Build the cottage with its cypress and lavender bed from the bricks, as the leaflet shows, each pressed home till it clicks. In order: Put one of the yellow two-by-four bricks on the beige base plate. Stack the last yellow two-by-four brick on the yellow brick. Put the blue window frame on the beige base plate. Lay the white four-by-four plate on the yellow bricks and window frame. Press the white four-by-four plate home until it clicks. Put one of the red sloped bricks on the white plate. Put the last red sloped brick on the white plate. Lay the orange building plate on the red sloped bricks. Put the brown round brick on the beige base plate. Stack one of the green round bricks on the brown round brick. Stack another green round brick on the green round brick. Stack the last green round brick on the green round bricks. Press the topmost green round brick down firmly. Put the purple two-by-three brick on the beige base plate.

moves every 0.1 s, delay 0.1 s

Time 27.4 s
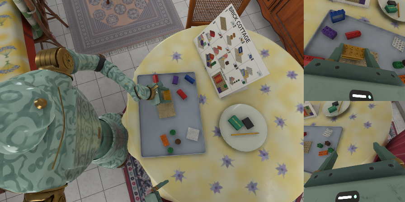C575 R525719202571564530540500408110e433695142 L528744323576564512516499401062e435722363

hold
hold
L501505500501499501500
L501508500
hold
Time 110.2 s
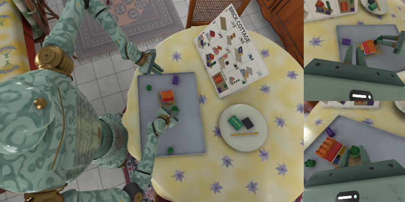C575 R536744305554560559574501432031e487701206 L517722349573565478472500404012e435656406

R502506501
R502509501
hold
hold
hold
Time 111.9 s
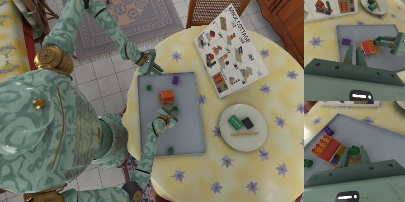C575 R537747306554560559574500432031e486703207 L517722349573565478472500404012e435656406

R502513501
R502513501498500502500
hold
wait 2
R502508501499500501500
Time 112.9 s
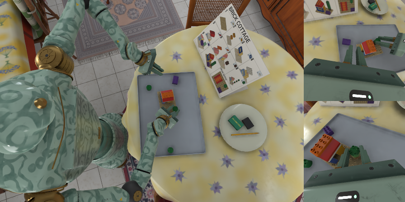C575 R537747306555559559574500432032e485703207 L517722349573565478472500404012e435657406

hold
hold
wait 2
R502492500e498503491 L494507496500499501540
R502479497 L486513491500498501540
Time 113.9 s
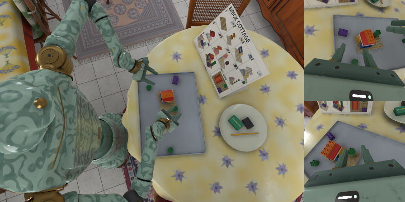C575 R536733297557559556570500429041e487700199 L507733342573566482476500403053e437660405

R498484452499505501500 L483534489500498501500
R498488450499505501500 L490527493
R498490449499505500500 L496518497501499501500
R497492448499505501500 L499511500
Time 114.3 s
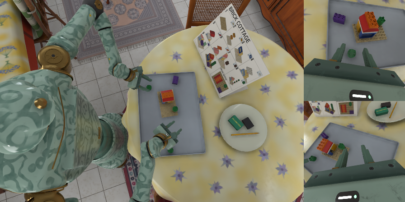C575 R534725276561561551564500423041e484697181 L501746338573566484479500402053e443668402

R497494448499505501500e476489454
R497496448499505501500 L501504500
R497497447499505501500 L501503500
R497498447500505501500
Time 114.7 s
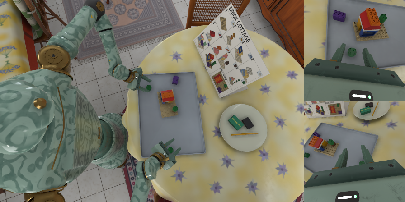C575 R531721253564561546558500418041e476691163 L500747338573567485480500402053e444669402

R497499447500505501500
R497499447499506501500
R497500447499506501500
R496502447499505501500
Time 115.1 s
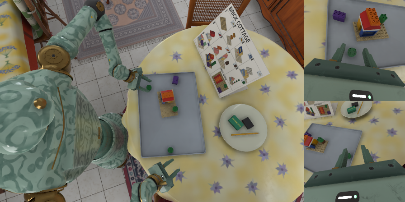C575 R529719230567562540551500414041e463682147 L500747338573567485480500402053e444669402

R497503447499506501500
R497505449499506501500
R498507459499506501500
R500508471500505501500
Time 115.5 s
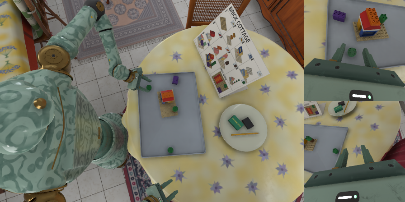C575 R526720208570564533543500410041e449671136 L500747338573567485480500402053e444669402

R502506485500503501500
R502504495
hold
hold
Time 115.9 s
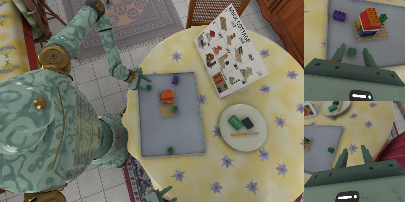C575 R526722203570564531540500408041e445668134 L500747338573567485480500402053e444669402

hold
hold
R503501499
R504500499
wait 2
R502502499
hold
L502507501
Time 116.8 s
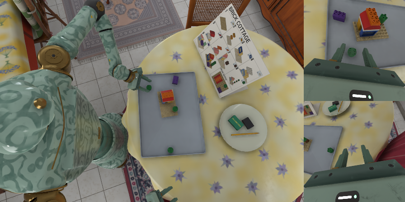C575 R526722202570564531540500408041e445668134 L500747338573567485480500402053e444669402

L504515501
L504519501
L503518501
L502513501
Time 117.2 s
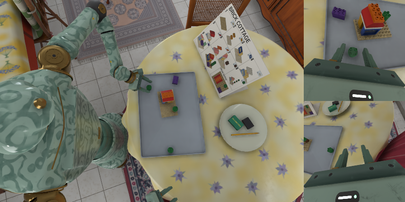C575 R526722202570564531540500408041e445668134 L501752338573567485480500402053e446671400

L501508501
L500504501500500500460
L499502501500500500460
L499501501500500500464
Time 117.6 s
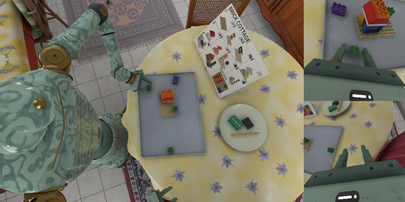C575 R526722202570564531540500408041e445668134 L501755339573566485480500402036e447673400

hold
L501502500
hold
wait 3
L501490500
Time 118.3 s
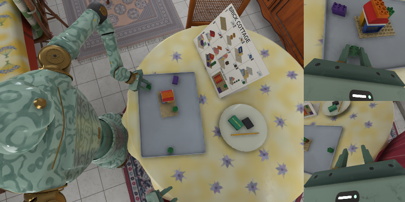C575 R526722202570564531540500408041e445668134 L501754339573566485480500402030e446673400

L502476499
L508465494500498500500
L516460487500495500500
L525465479500493500500
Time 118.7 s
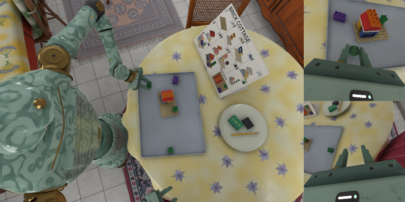C575 R526722202570564531540500408041e445668134 L502744338574566486481500402030e444669402

L532473473500493500500
L537482469500493501500
L539489467500492501500
L539496465500492500500
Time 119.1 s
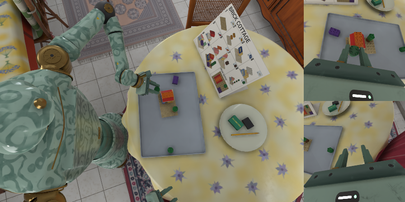C575 R526722202570564531540500408041e445668134 L515731327575566493492499400030e459669395

L540502465501492500500
L539510466501492500500
L536517469500492500500e529513460
L526523478499493500500e517513470
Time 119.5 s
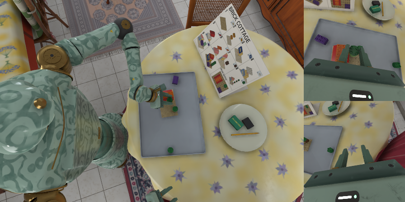C575 R526722202570564531540500408041e445668134 L531731311575567503504500400030e478674376

L514526488499495500500
L506520496
L502513500
L502507501
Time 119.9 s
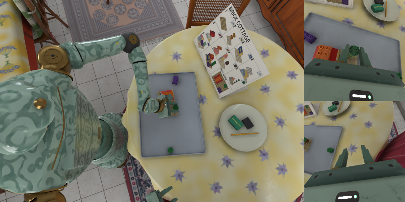C575 R526722202570564531540500408041e445668134 L538739305574566508512499401030e483679365

hold
hold
hold
L503505501501499500500
L504508502502499500500
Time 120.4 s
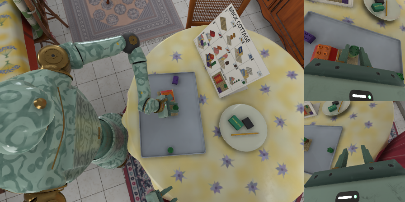C575 R526722202570564531540500408041e445668134 L538740305574566508511499401030e483680365

hold
hold
hold
hold
L502503500
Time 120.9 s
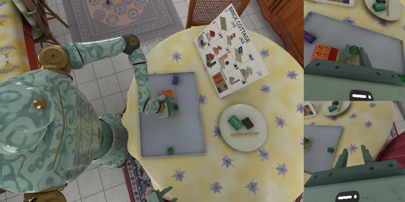C575 R526722202570564531540500408041e445668134 L539741305575566510512501401030e483680365

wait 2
L501504500
hold
L502505499
L503507499
L503509500
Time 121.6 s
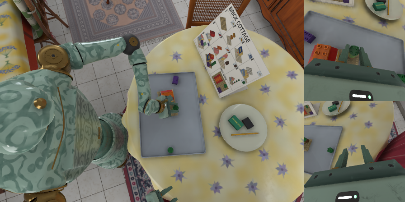C575 R526722202570564531540500408041e445668134 L538742305575566510512501401030e483681364

L502510501500500501500
L502512501
L503514501
hold
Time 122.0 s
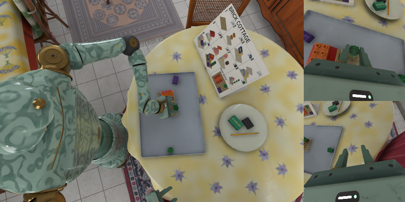C575 R526722202570564531540500408041e445668134 L539743305575565510512501401030e483681364

L502512501500500503500
hold
hold
hold
L502508500500500501500
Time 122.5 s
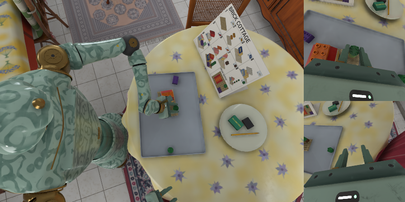C575 R526722202570564531540500408041e446668134 L539743305575565510512501401030e483682364

L502504500500500500500
L502503500
L502503500500500500510
hold
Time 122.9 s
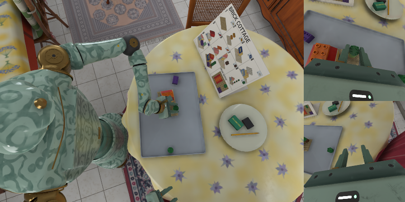C575 R526722202570564531540500408041e445668134 L539743305575565510512501401035e483682364

hold
hold
R503499503500496500513 L501491500
R503497509500492500500 L500480502500501501500
R503500517500487500500 L497472511500504500500
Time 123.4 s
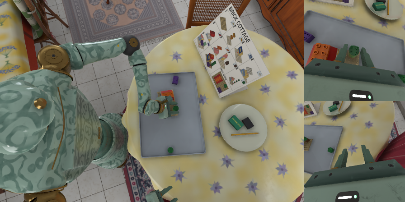C575 R526721203570564532542500409054e445668134 L539741305575565510512501401040e483681364

R504504526500484499500 L492470521500507500500
R505509532501483499500 L488473530500509500500e476471545
R505513534501482500500 L485479535500509500500
R505516534501482500500 L484485538500509500500
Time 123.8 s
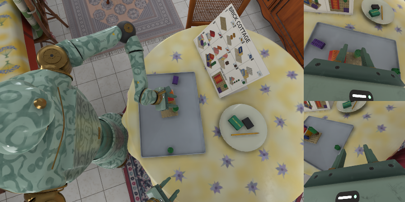C575 R527723214561563547561500421054e450671137 L535728313576565503503501400040e478671377

R504517533500483499500 L483490538500509500500
R504515527500486499500 L486494532500507500500
R503513520500489500500 L490497525500506500500
R503513518501491500500e509493503 L492499521500505500500
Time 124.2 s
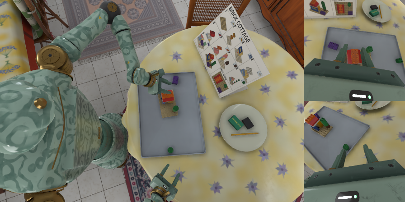C575 R528728228549562561578500438054e460676142 L527722328576565493490501400040e462664394

R504512519501491500500e520476505 L491500520499505500500
R504512518500491500500e528463509 L492500521499505500500
R504513515500490500500e529461515 L492501522500505500500
R503515514501490501500e525465518 L491502521500505500500
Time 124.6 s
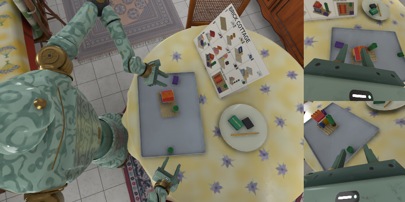C575 R528733237541561568586499449054e473668148 L523721337575564487483500401040e449661401

R503517516500489501500e526473524 L491503520500506500500
R504522521500486501500e528481534 L492505520500506500500
R503525523500485501500e522493532 L494507516500506500500
R501522518500487501500e512502520 L498505509
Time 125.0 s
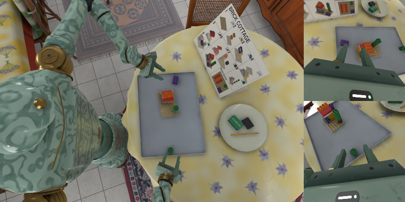C575 R529739244529561574593499464054e490654166 L518721346574564481474500403040e437659405

R500518510500491501500e502505504
R501512503501494500500
R502507500
R502505500
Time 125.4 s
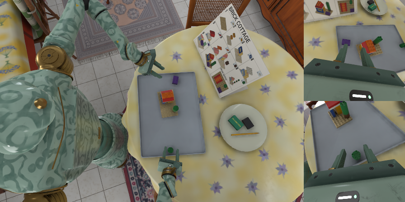C575 R528746250517561578598500479054e496656176 L517722348574564478471500404040e434658406

hold
R503503499
hold
hold
R503511498499500501500e493504485
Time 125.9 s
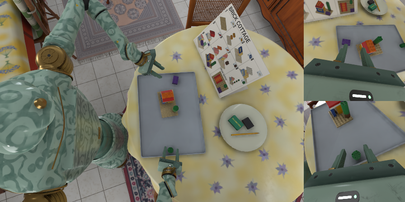C575 R528746250516561578598500479054e496657177 L517722348574564478472500404040e434658406

R503519497e492512484
R503521498e491514484
R502517498
R502511499
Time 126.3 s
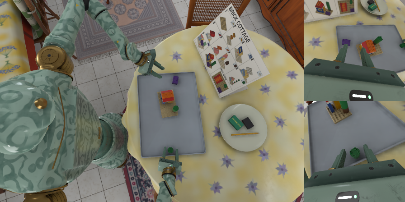C575 R528752250516561577598500480054e496662176 L517722348574564478472500404040e434659406

R502507499500500500460
R503504498500500500460e491500482
R502503497500500500460e491499480
R502503498500500500490e492497482
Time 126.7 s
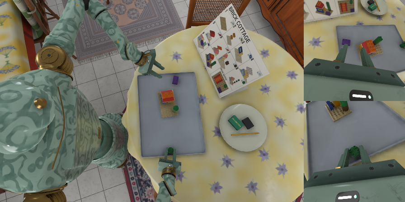C575 R528754249516561577598500480031e495664176 L517722348574564478472501404040e434658406

R502503499500500501490
R503502499500500501490
hold
hold
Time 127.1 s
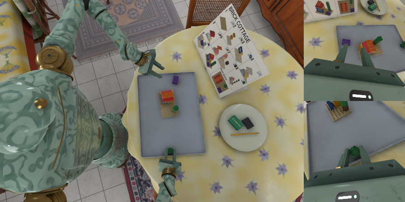C575 R528754249515561577598500480031e495664175 L517722348574564478472500404040e434659406

hold
hold
R502504500
R501504500
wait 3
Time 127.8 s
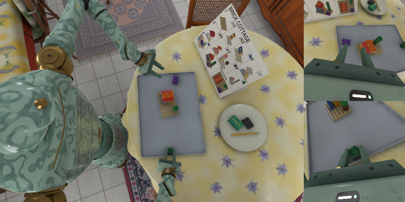C575 R528754249516561577598500480031e495665175 L517722348574564478472500404040e434659406

R503491500500501500500
R503478503e489482475
R505468515500502500500e491480479
R507465529500503500500e496479490
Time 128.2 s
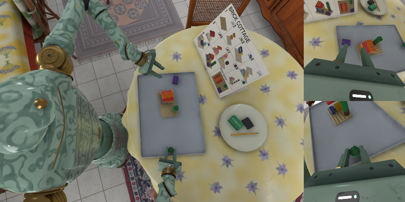C575 R528747250517561577598500479031e494662173 L517722348574564478472501404040e434658406

R508469540500504501500
R509476546500504501500
R509483549500504500500
R510487551500504500500
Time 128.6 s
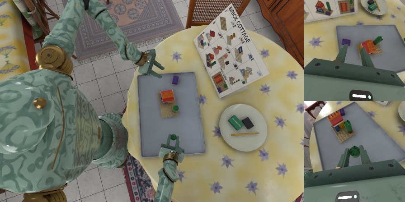C575 R531733269521562576596500474031e497655178 L517722348574564478472501404040e434658406

R510491552501504500500
R509495553501504500500
R509500553500505500500e505513528
R509505551500505501500e503516530
